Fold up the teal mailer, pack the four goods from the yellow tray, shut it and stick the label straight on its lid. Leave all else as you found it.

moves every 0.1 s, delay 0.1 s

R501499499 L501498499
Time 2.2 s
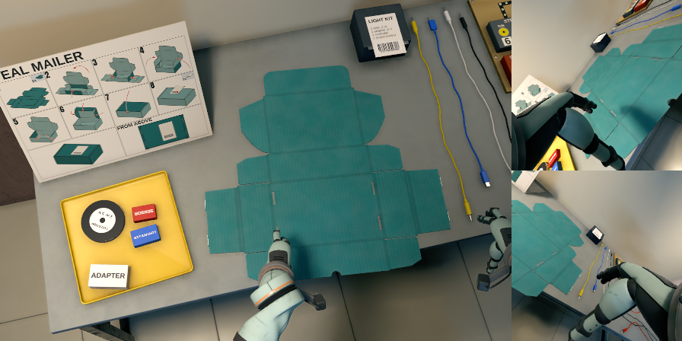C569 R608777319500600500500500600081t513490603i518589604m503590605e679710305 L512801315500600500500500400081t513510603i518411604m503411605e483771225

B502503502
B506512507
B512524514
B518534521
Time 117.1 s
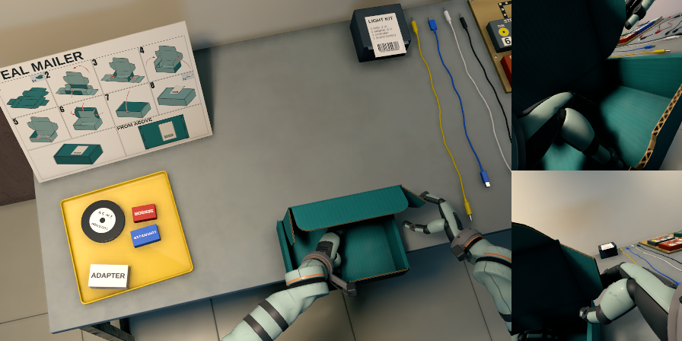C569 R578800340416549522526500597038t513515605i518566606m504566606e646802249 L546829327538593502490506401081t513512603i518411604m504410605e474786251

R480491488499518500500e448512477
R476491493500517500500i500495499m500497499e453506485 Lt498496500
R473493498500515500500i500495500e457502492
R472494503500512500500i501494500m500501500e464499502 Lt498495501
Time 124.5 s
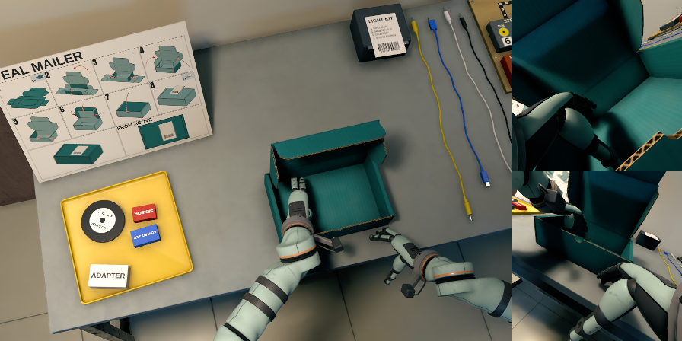C569 R568826323458590490478500597081t513489603i518589604m503590605e658786271 L526825355516593533517530406081t513510603i518411604m503411605e481784257

R500498498 L499498497
R500498498 L499498496
hold
hold
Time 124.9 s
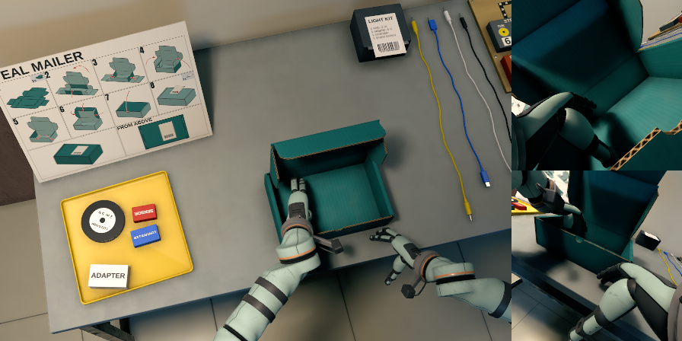C569 R568826323458590490478500597081t513489603i518589604m503590605e658786271 L526824354516593533517530406081t513510603i518411604m503411605e480784257

L500498499
hold
R500498498
R500498496 L500498497 B502500500
R500499495 L501498495 B504500500
R501499494 L501499494 B506500500
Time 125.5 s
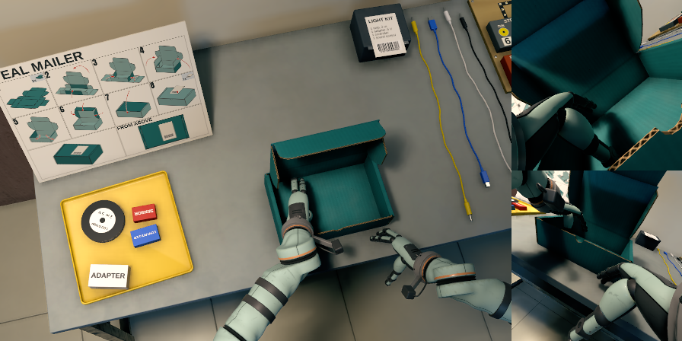C569 R568826322458590490478500597081t513489603i518589604m503590605e659786271 L526824354516593533517531406081t513510603i518411604m503411605e480784257

R501499492 L501500492 B507500500
R502499491 L501499490 B509500500
R502499489e505499496 L502499488 B511500500
R502498487 L503498488 B512500500
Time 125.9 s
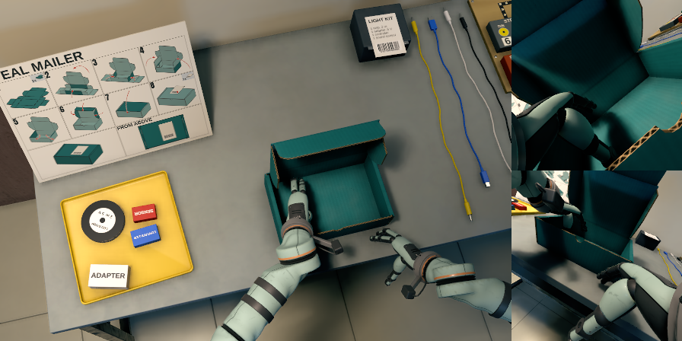C569 R568826322458590490478500597081t513489603i518589604m503590605e659787272 L526824354516593533517531406081t513510603i518411604m503411605e479786257

R503499486 L503499487e496503494 B513500500
R503499485 L503499485 B514500500
R503499485 L503499484 B515500500
R503499484 L503499484 B516500500
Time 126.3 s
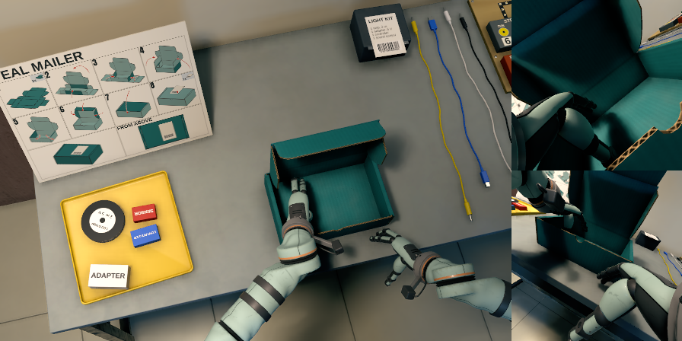C569 R568826322458590490478500597081t513489603i518589604m503590605e660787274 L526824354516593533517530406081t513510603i518411604m503411605e476788259

R503498484 L503498484 B516500500
R503499484 L503499484 B515500500
R503499484 L503499484 B515500500
R503498484 L503498484 B515500500
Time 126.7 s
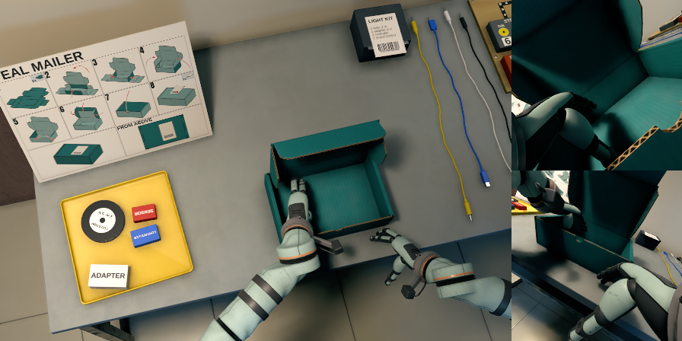C569 R568826322458590490478500597081t513489603i518589604m503590605e661788275 L526824354516593533517530406081t513510603i518411604m503411605e474791261

R503499485 L503498485e498503493 B515500500
R503499486 L503499487e498503494 B514500500
R503499488 L502500488e499504494 B512500500
R502499489 L503499488 B511500500
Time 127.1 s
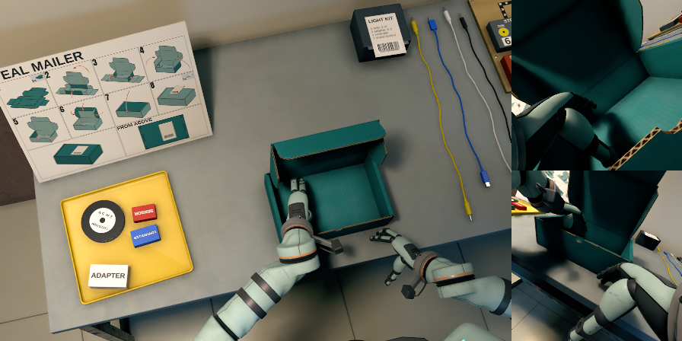C569 R568826323458590490478500597081t513489603i518589604m503590605e661788277 L526824354516593533517530406081t513510603i518411604m503411605e471793263

R502498489 L502498489 B510500500
R501498491 L502498491 B508500500
R501499493 L501498493 B506500500
R501499495 L501498495 B504500500
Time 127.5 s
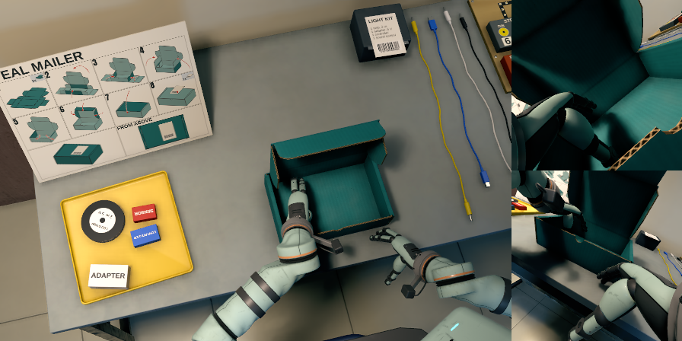C569 R568826323458590490478500597081t513489603i518589604m503590605e662789278 L526824354516593533517530406081t513510603i518411604m503411605e470795265

R500498496 L500499497 B503500500
hold
R500499499
hold
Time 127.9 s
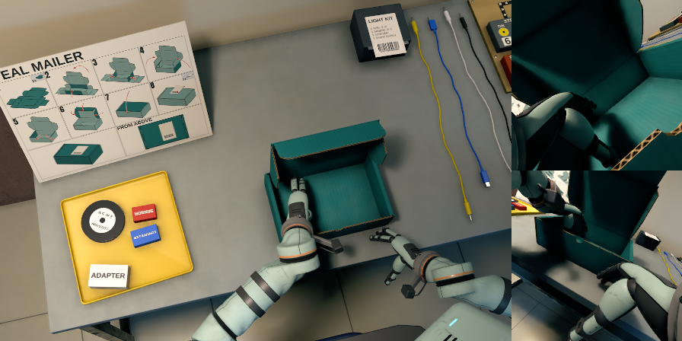C569 R568826323458590490478500597081t513489603i518589604m503590605e662789278 L526824355516593533517530406081t513510603i518411604m503411605e470796265

hold
hold
hold
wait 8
Le510508492
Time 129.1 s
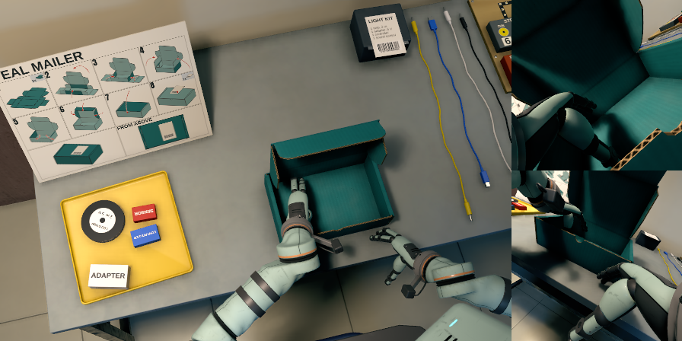C569 R568826323458590490478500597081t513489603i518589604m503590605e662789278 L526824354516593533517530406081t513510603i518411604m503411605e470795265

L500498499e524517481
Le533519477
Le536517478
Le534513481
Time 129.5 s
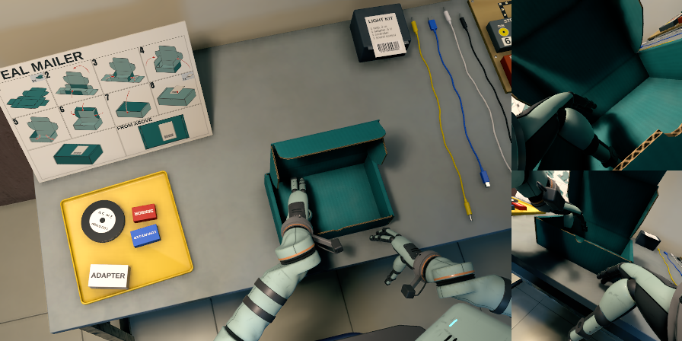C569 R568826323458590490478500597081t513489603i518589604m503590605e662789278 L526824354516593533517530406081t513510603i518411604m503411605e479801259

hold
hold
hold
hold
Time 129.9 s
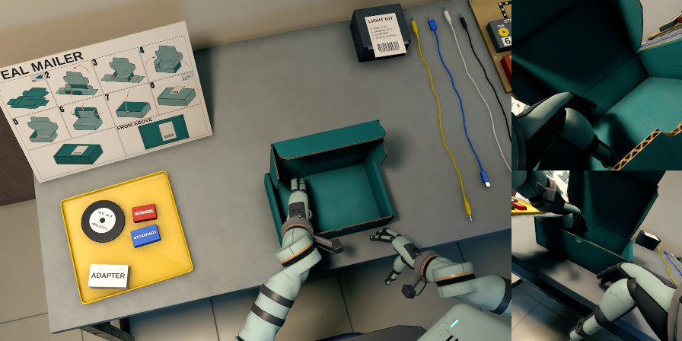C569 R568826323458590490478500597081t513489603i518589604m503590605e662789278 L526824354516593533517530406081t513510603i518411604m503411605e487804254

hold
hold
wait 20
R513497502 L499476498e492496509
R526495504 L500454497e483491519
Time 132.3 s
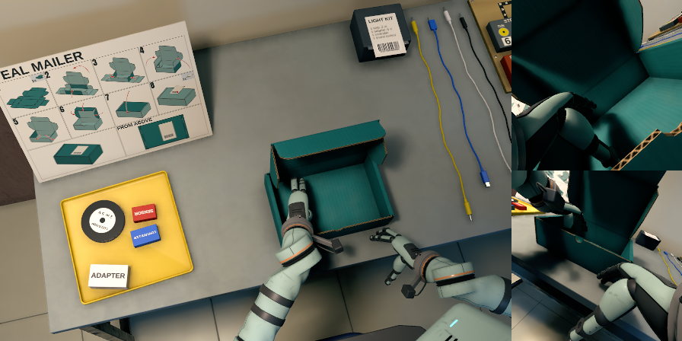C569 R568826323458590490478500597081t513489603i518589604m503590605e662789278 L526824354516593533517530406081t513510603i518411604m503411605e487804254

R531494505 L501456489e484492514
R531494506 L501468480e494499500
R531495505 L496480471499500500500e498505486
R530495505 L489488465498500501500e496507476
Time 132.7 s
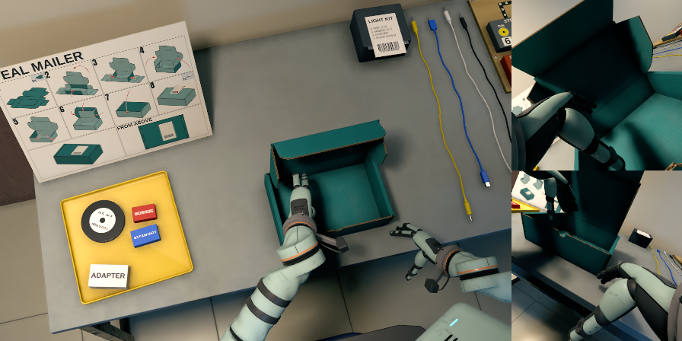C569 R581824325458590490478501597081t513489603i518589604m503590605e673778278 L526807350516593533517531406081t513510603i518411604m503411605e482802258

R530494505 L475493464497499501500e488504471
R528494505 L461496468496498502500e478500471
R516496503 L453499479495499502500
L448500491495499502500
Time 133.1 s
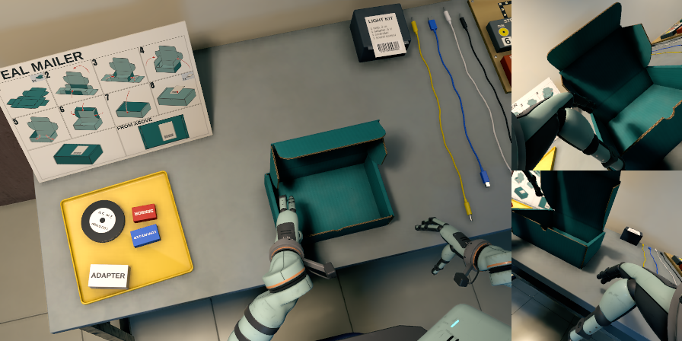C569 R594823328458590490477500597081t513489603i518589604m503590605e681764276 L516804335514594530518527405081t513510603i518411604m503411605e476804246

R500499499 L446500500496499502500
L446501504496499502500
L446501507495498502500
L446500509495498503500e468480501
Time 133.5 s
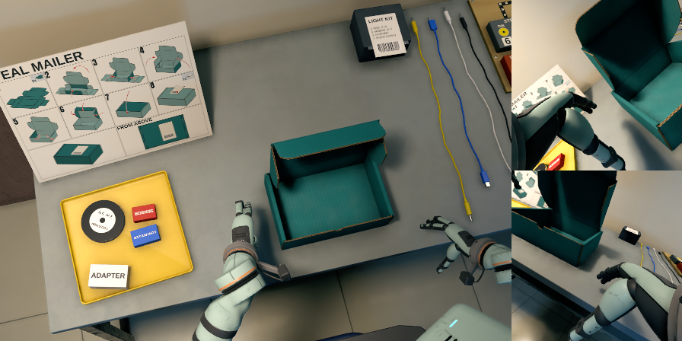C569 R596823328458590490478501597081t513489603i518589604m503590605e682762276 L493805334512597523518521404081t513510603i518411604m503411605e462799241

L446501510496499503500
L446501511496499502500
L447501512496498502500
L448501512496498503500
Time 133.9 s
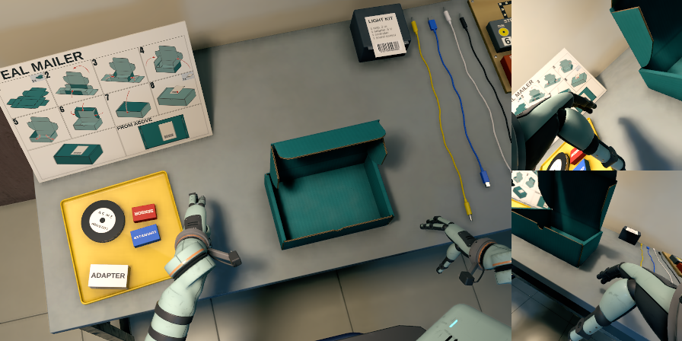C569 R596822328458590490478501597081t513489603i518589604m503590605e682762276 L469806339508598516519514403081t513510603i518411604m503411605e449790242

L448502512496498503500
L448503512496499502500
L447503511496499502500
L447504509496498503500
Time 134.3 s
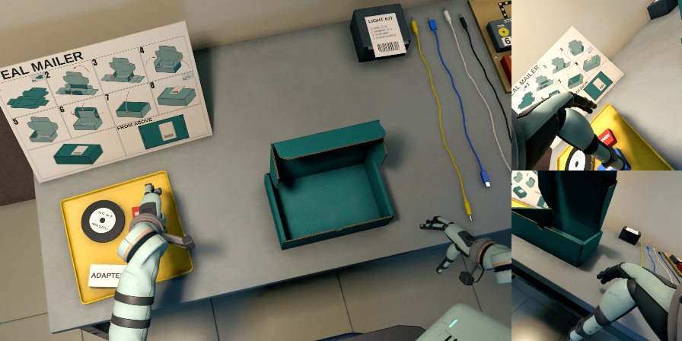C569 R595822328458590490478501597081t513489603i518589604m503590605e682762276 L446807344505599510521508403081t513510603i518411604m503411605e441782245

L448506506496498503500
L449508504496499502500
L455514499497499502500
L464518494497499503500
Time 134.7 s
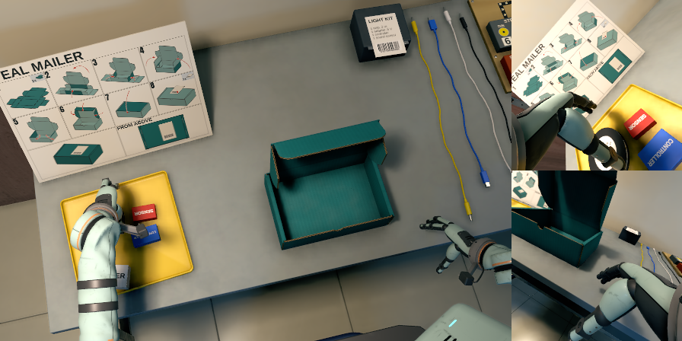C569 R595822328458590490478501597081t513489603i518589604m503590605e682762276 L422811347502600503522502403081t513510603i518411604m503411605e437775251

L480512494
L495503497
hold
hold
